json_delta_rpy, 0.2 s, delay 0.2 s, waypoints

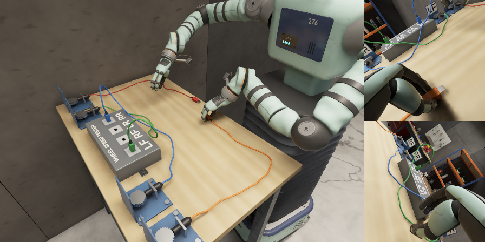R 496 -277 101, 38 3 -92, 70 64 31, 30, tips 12 18 104, 18 60 105, 4 60 106. L 363 -104 15, 2 -31 -95, -100 -7 0, 15, tips 13 -24 105, 18 -51 106, 4 -52 105. Base. Camera 765 490 546, -34 -71 -61, -89 46 -3

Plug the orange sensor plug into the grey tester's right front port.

{"right": {"position": {"x": 0.1, "y": 0.0, "z": 0.0}, "rotation": {"roll": -0.2, "pitch": -0.1, "yaw": 0.0}, "grip": 0.38, "thumb": {"thumb_x": 0.0, "thumb_y": -0.6, "thumb_z": -0.1}, "index": {"index_x": 0.0, "index_y": 0.8, "index_z": -0.1}, "middle": {"middle_x": -0.1, "middle_y": 0.7, "middle_z": -0.4}}, "left": {"position": {"x": -1.0, "y": 0.2, "z": -0.9}, "rotation": {"roll": 0.0, "pitch": 0.2, "yaw": 0.0}, "grip": 0.01, "thumb": {"thumb_x": 2.0, "thumb_y": -22.7, "thumb_z": -8.2}, "index": {"index_x": -1.0, "index_y": 12.1, "index_z": -5.2}, "middle": {"middle_x": 0.0, "middle_y": 7.7, "middle_z": -3.1}}, "base": {"forward": -0.1, "left": -0.1, "turn_left": 0.0}}
